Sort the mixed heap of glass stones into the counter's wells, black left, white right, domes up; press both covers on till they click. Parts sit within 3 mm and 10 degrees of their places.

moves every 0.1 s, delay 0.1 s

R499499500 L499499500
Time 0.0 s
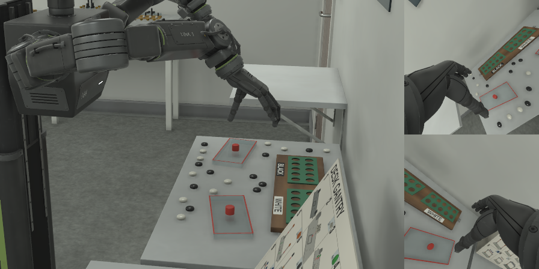C519 R533603573500600500598500482081t513490603i518589604m503590605r489590602l476588586e458553521 L516590674500600500402500519081t513510603i518411604m503410605r489410602l476412586e462552748

B504503502
B515509507
B525515512
B527516514
B519512510
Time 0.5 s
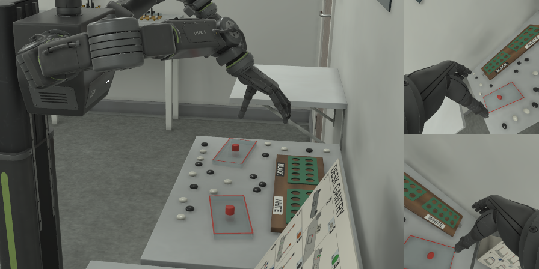C519 R542603579500600500599500484081t513490603i518589604m503590605r489590602l476588586e467553524 L522590679500600500401500516081t513510603i518411604m503410605r489410602l476412586e466552751

R497499500 L497499500
hold
hold
hold
hold
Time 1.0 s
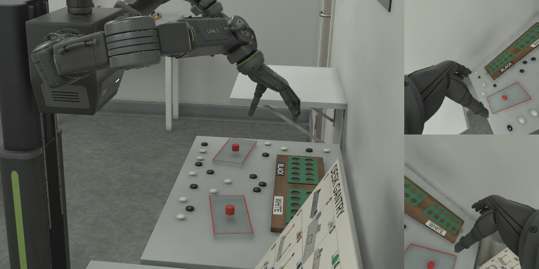C519 R545602582501600500599499485081t513490603i518589604m503590605r489590602l476588586e473552527 L524589681501600500401501515081t513510603i518411604m503410605r489410602l476412586e469552755

hold
hold
hold
hold
hold
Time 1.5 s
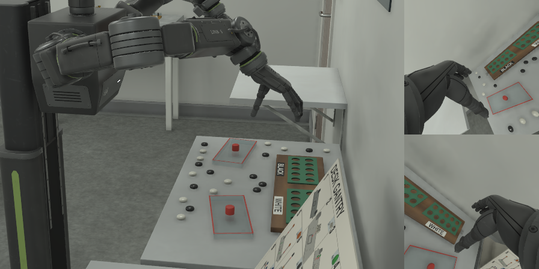C519 R546603582500600500599500485081t513490603i518589604m503590605r489590602l476588586e474553527 L525590682500600500401500515081t513510603i518411604m503410605r489410602l476412586e469552755

hold
hold
hold
Li499500500m500504500r500501500
Li498500500m500524497r500515501l500505502
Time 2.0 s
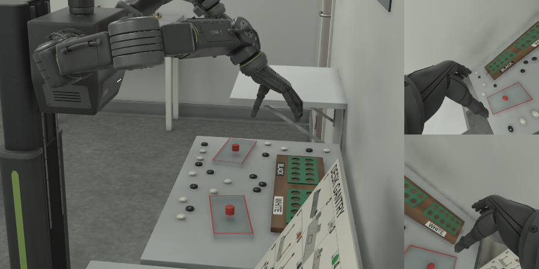C519 R546603582500600500599500485081t513490603i518589604m503590605r489590602l476588586e474553527 L525590682500600500401500515081t513510603i518411604m503411605r489410602l476412586e469552755

Li496500500m501545480r500540492l503528506
Li496500500m501545466r502553468l506550491
Lm501527462r502538454l506548467
Lm501509480l502527462
Lm501502493l501504474
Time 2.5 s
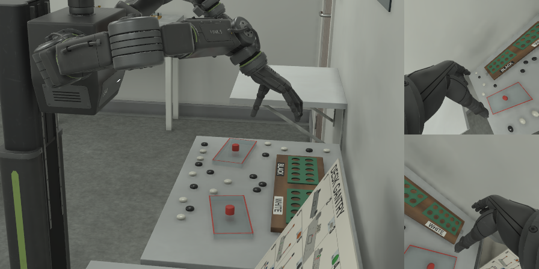C519 R546603582500600500599500485081t513490603i518589604m503590605r489590602l476588586e474553527 L525590682500600500401500515061t513510603i513412604m505463568r491467565l481468568e469552755

Lm500500496l500499492
Lm500500496r500500498l501500498
Ri499500500m500496500r500499500 Ll501500498
Ri498500500m500476497r500485501l500495502
Ri496500500m501455480r500459492l503472506
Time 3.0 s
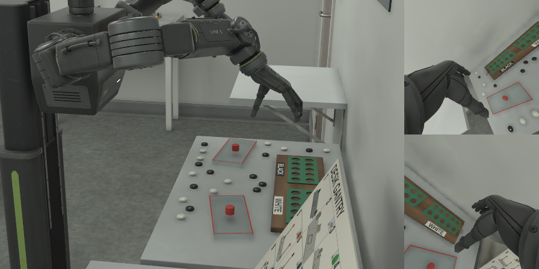C519 R546603582500600500599500485081t513490603i517589604m503587605r489589602l476588586e474553527 L525590682500600500401500515060t513511603i513412604m505463563r491466555l482468551e469552755

Ri496500500m501455466r502447467l506450491
Rm501473462r502463457l506452467
Rm501491476r501485464l502473462
Rr501498483l501495474
Rl500501492
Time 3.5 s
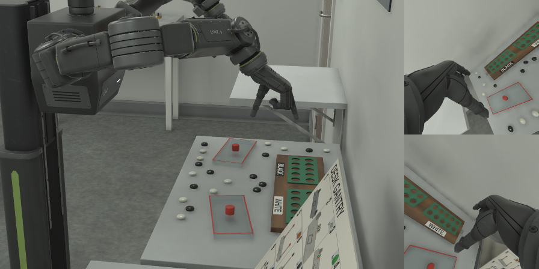C519 R546603582500600500599500485060t513489603i513588604m505537564r491534559l482531557e474553527 L525590682500600500401500515060t513511603i513412604m505463562r491466555l482468551e469552755

R498500500t500502501i500498501r500500498l501501496 L499500500t500498501i500502501
R492506502500496500500t500507501i500493499m500500499 L502508502500501500500t500493501i500507499
R485514504500491500500t500510499i500488494 L507517505t500490498i500512494
R478522506500488500500t500512494i500488489 L512527508500502500500t500488494i500512489
R473527507500487500500i500489488 L515533510500502500500i500511488e503522505
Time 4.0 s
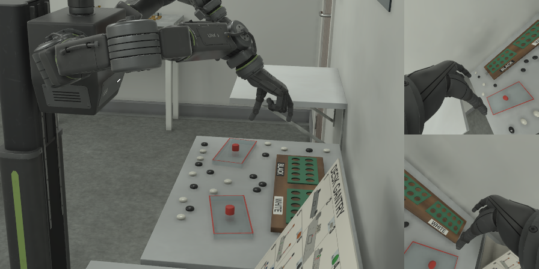C519 R544606583500600500600500491048t512496603i513576602m505537562r491533556l482532550e473554526 L527594683500600500401500516048t512504603i513424602m505463562r491466555l482468551e469553755

R470530509501486500500i500490492 L516537511500503500500i500510492e503525505
R469531509501486500500i501490496 L516538512500503500500i501510496e503526504
R468532509500486500500t499496490i501492499 L516538513t499504490i501508499e502524504
R468531509500486500500t499500488 L517538512500502499500t499500488e503520502
R468532509500486501500t500508491 L517539512500502499500t500492491e503516501
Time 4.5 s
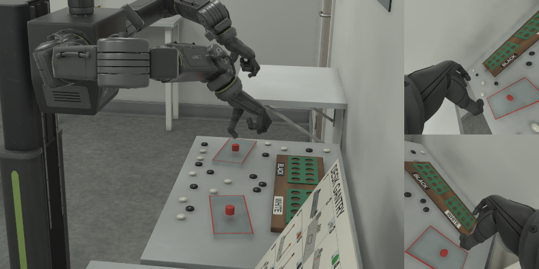C519 R531619587501600500599499512031t513506598i514561591m505537562r491533556l482532550e469560521 L534610688499600500402499520031t513494598i514439591m505463562r491466555l482468551e471563757

R469531509500487501500t501511494 L517539512500503499500t501490494
R469532509500486501500t501510497 L517538512500503499500t501490497
R469531509501486500500t499500499i500498499r500501499 L517538512t499500499i500502499l500500499
R469531509501486500500t499496500i500500501e494517495 L517538512500502500500t499503500i500500501
R469531509501487500500t500501500i500500501e496514496 L516539512500503500500t500499500i500500501e510510496
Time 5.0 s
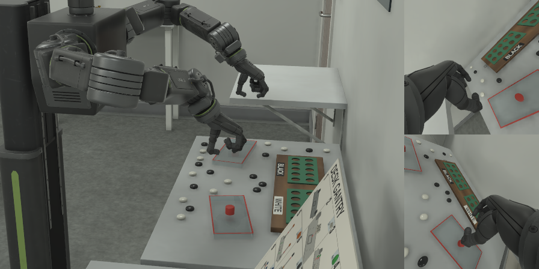C519 R518633591500600500595500532020t513515590i514559591m505537562r491534555l482533550e465568518 L542627693500600500403500523020t513485590i514441591m505463562r491466555l482468550e472569757

R469531509500487500500i500501500e497516497 L517538512i500499500
R468532510500486500500e498518497 L517538512500503499500t501496500
R468532510500486500500t500500499i500499500 L517538512t500499499i500501499
R468532509500486500500t500502499i500496499m500500499l500500499 L517538511500502499500t500497499i500504499m500500499r500500499l500499499
R469531509500486500500t500501500i500499500m500499500l500501500 L517538512500502499500t500499500i500501500m500501500r501500500l500499500
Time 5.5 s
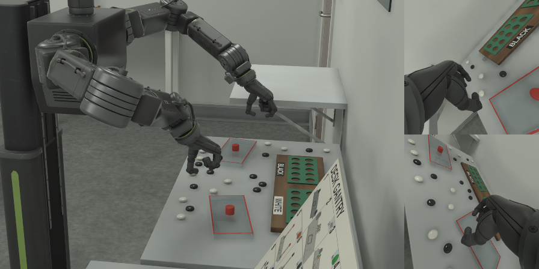C519 R505647596500600500586500550018t514517590i514559591m505537562r491534555l482533550e464575516 L550644698500600500404500527018t514483590i514441591m505463562r491466555l482468550e477572755

R469531509500486501500t500502501i500501500r500500501 L516537511500503499500t500497500i500502500m500500499
R474526507500488501500m500500501 L513531510t500500501i499498501m500500501r500500501l500500501
R480519505500489500500 L510523507500502500500
R488512503l500499500 L506514504i500498500
R494508501501496500500 L502508502i500499500
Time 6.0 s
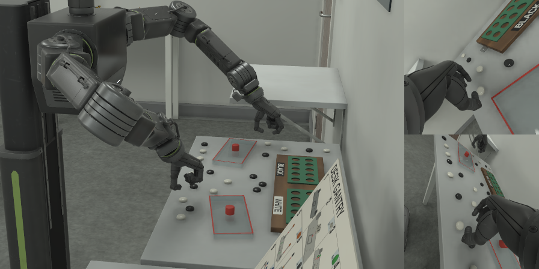C519 R494658599500600500576500566016t514519591i514559591m505537563r491534556l482533550e463583516 L557658702500600500405500531016t514481591i514441592m505463563r492466556l482467550e483576751

R498505500
L499501500
hold
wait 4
R498499500 L498498499
hold
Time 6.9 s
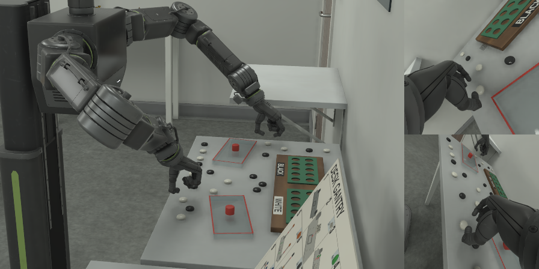C519 R494660599500600500574500567016t514519591i514559591m505537563r491534556l482532550e462584516 L557660703500600500405500531016t514481591i514440592m505463563r492466556l482467550e485577750

hold
hold
R499511499 L498511499
R499521498t501503499i500498500 L498521499501500499500t500497500i500503500
R499524498499500500500t501505499i500495500e504513505 L498525499t501495500i501505500
R499519499t501505500e505509505 L499520499
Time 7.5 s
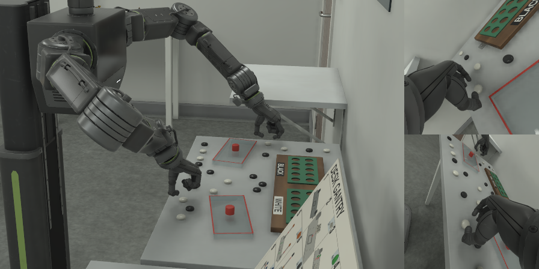C519 R494663599500600500574500567015t514520591i514559591m505537563r491534556l482532550e462586516 L557662702500600500405500531016t514481591i514441592m505463563r492466556l482467550e485578749

R499511500i500495500 L499511500500500500500i501505500
Ri500495500 Lt500498500i500505500
Rt500498500i500499500r500500499 L498502500t500501499i500501500m500500499
R499502499t500501499i501497499m500500498r500500498l501501499 Lt500499499i500503499m500500498r500500498l501500498
Rt500505498i501495498m500500497r500500497l501500498 Lt501495498i501505498m500500497
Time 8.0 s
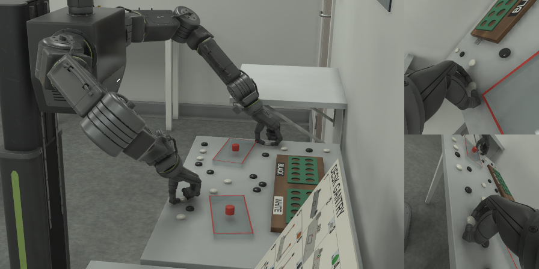C519 R493667599500600500574500567009t514523591i515554591m505537563r491534556l482532550e464588518 L557667702500600500405500531010t514477591i515446591m505463563r492466556l482467550e487580748

R499501499 Lm500500497r500500497
R499496500t501506498i501494499m500500497r500500498l501500498 L499496500t501494498i501506498m500500497l501500498
R499491500r500500498l501500498 L499490500m500500497r500500498
R500486499i501493498m500500497r500500498 L499484499r500500498l500500498
R503483498500501500500r500500498l500500498 L499479495500501500500m500500497r500500498l500500498
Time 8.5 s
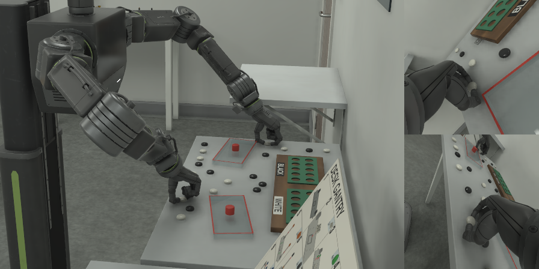C519 R493666599500600500574501567008t515524590i515553591m505537558r492534552l483533547e463588517 L557666702500600500405500531008t515476590i515447591m505463558r492467552l483467547e486580748

R517480492500505500500 L501477477500503500500
R532477486500509500500m500500498r500500498l500500498 L503477458500504500500m500500498r500500498l500500498
R544478482500511500500e504477499 L505479443500505500500m500500498r500500498
R547482480500512500500m500500498r500501498l500501498e507479502 L505482438500506500500
R548484480500512499500e508481503 L505485437500506500500
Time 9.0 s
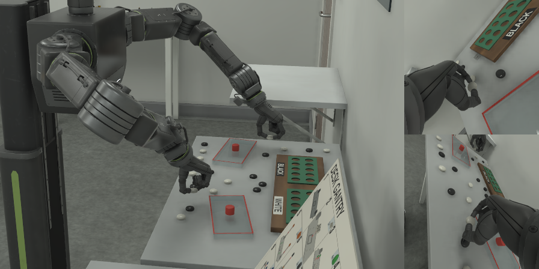C519 R502658595499600499579501561008t515524590i515553592m505537555r492534550l482533545e463581516 L558658691500600500406500534008t515476590i515447591m505463555r492467549l482467545e490577746

R548486481500512499500m500501498r500501498e510484505 L505489437500506500500i501507498m500499499r500499499l500499499
R548490481500512499500e513487507 L505493437499506500500
R548495480500512499500 L504497437499506500500
R548498480500512499500 L505499437500506499500
R548499480500512499500 L505499437500506499500r500499499l500499499e528503454
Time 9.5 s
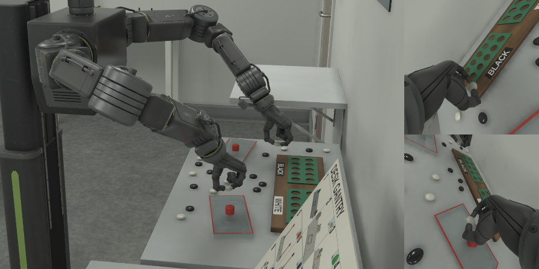C519 R523653586500600500589500546009t515524590i515553592m505538553r492535548l482534543e468574519 L560653664500600500410499543009t515476590i515447591m505462553r492466548l482466543e503577732

R547499481500512500500 L505499438500506499500e526503451
R547499481500512500500 L505499438499506500500e523503449
R547499480500512499500 L504499438499506500500e519505450
R547499480499512499500 L504499438499506500500t499494498r499499500e517506446
R547499480499512499500 L504500438500506499500e513506446
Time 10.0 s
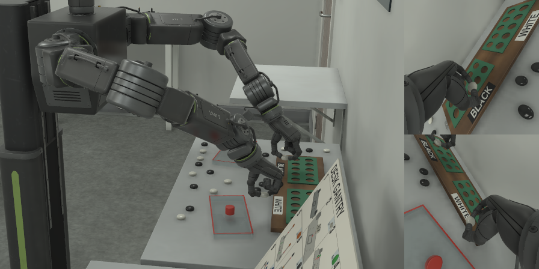C519 R544653578499600500596501529009t515524590i515553592m505538553r492535548l482534543e475573524 L562653637500600500414499551009t515476590i515447591m505462553r492465547l482465543e513578711

R548499481499512499500 L505500438500506499500
R548503481500512499500 L505503438499506499500
R545507482500512499500 L504506441499506500500
R532508487500511499500 L503507458499505500500
R517507493499509499500 L501507478500504499500
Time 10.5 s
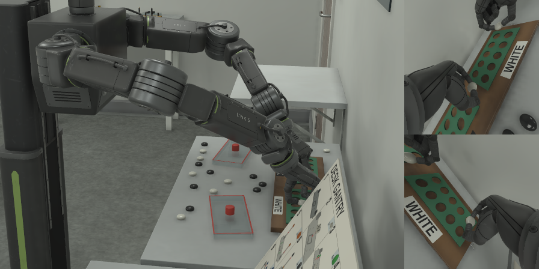C519 R565654569499600500599501512009t515524590i515553592m505538553r492535548l482534543e484575533 L565655610500600500419499558009t514476591i515447592m505462553r491464547l482465543e517582688

R505506498 L500505493
R500505501 L499504500
Re504501505 L499503501
hold
hold
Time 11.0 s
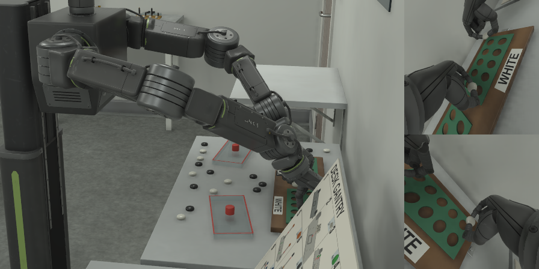C519 R570657567500600500600500504009t515524590i515553592m505538553r492535548l482534543e486577536 L565657604500600501421500561009t513476591i515448591m505462553r491464547l482465543e517585682

hold
R498499501 Lt502494497
hold
hold
hold
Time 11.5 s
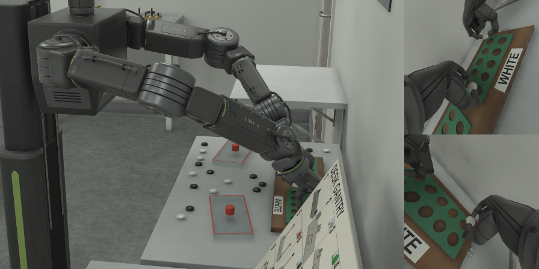C519 R570657567500600500600500504009t515524590i515553592m505538553r492535548l482534543e487577537 L565657604500600500421500561009t514476591i515448591m505462553r491464547l482465543e517585682

R498499502 L499500502
hold
R498499502 L498499502
L498499502
hold
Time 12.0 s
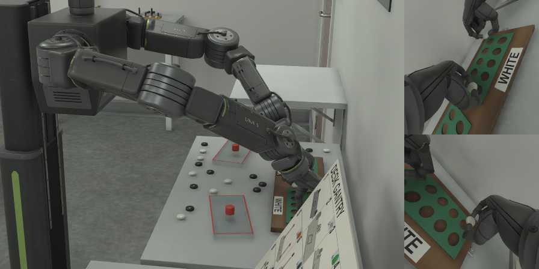C519 R570657567500600500600500504009t515524590i515553592m505538553r492535548l482534543e487577537 L565658604500600500421500561009t515476591i515448591m505462553r491464547l482465543e517585682

hold
L499499501
R499502501 L499501501
R499506501 L499505501e499503497
R498509501 L499509500e498504496
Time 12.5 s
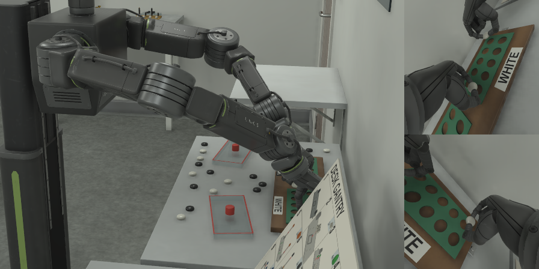C519 R570657567500600500600500504009t515524590i515553592m505538553r492535548l482534543e487577537 L565658604500600500421500561009t515476591i515448591m505462553r491464547l482465543e517585682

R498510500 L499510501e499505494
R498509500t500503499i500496498 L499509500t500497499i501503499
R499507501t499500500i500499500 L499507500t500501500i500501500
R499504501t500499500i500501500 L498505501i500499500
R499502501t500498500i500502500 Lt500502500i500498500
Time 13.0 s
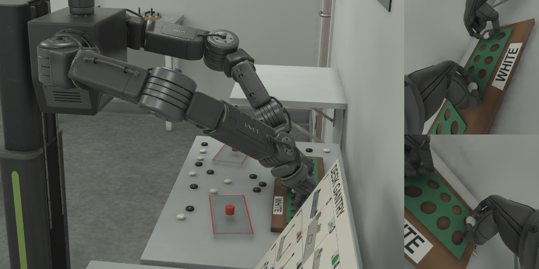C519 R569662567500600500600500504009t515524590i515553592m505538553r492535548l482534543e487579538 L565662604500600500421500561009t515477591i515448592m505462553r491464547l482465543e516587680

R499497501t500497500i500502500 L499497501t500502500i500497500
R499491501t500496500i500504500m500500501r500500501l500500501 L499491501t500503500i500497500
R491482502500498500500t499497500i499505500m500499504r500500503l500500502 L492482502499503500500t499504500i499495500m500501503r500500501l500501503
R477474503500493500500m500498506r500499503l500499502 L480474505499508500500t499502500m500501506r500502505
R460474505500489500500m500499506r500499505l500499505 L466474508500512501500i499497500m500501506l501502505
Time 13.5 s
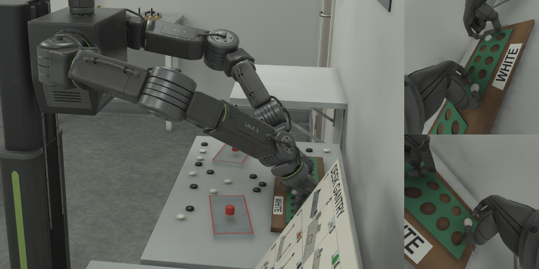C519 R569660567500600500600500505015t515520590i514558592m505537554r492535549l482534544e487578537 L565660604500600500421500562015t515480591i515443592m505463554r491464547l481465543e517586682

R447482506500486500500m500500505e471483467 L455482511500515501500m500500505r500501503l500500503e501483531
R439492507501485501500r500500503 L448492513500515501500m500500504r500500502l500500502e500488528
R436498507501484501500r500500502 L446498513500516500500l500500501
R436500508500484501500m500500501l501500501 L445499513500516501500r500500502l500500501
R436499507500484501500r500500501 L445500514500516501500
